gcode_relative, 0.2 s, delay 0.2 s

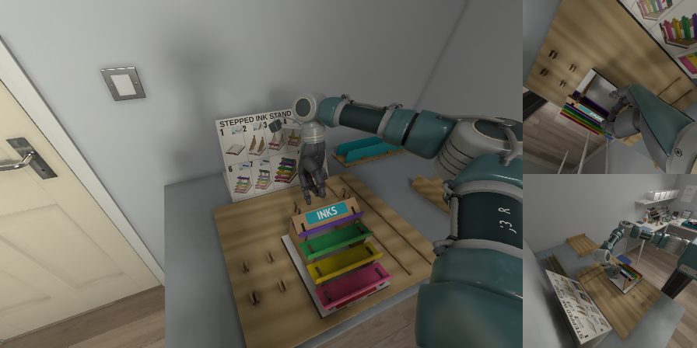R 421 -306 189, -89 1 -46, 46 1 -89, 29, tips 16 33 125, 24 103 125, 6 51 125, -10 40 66, -21 40 59. Base. Head -21 40. Camera 133 -35 561, 72 -27 -64, -36 -93 0

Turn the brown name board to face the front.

G91 G1 X0.0 Y0.0 Z0.0 A0.0 B0.0 C0.0 S23.7
M100 (thumb) 0.8 2.3 0.0
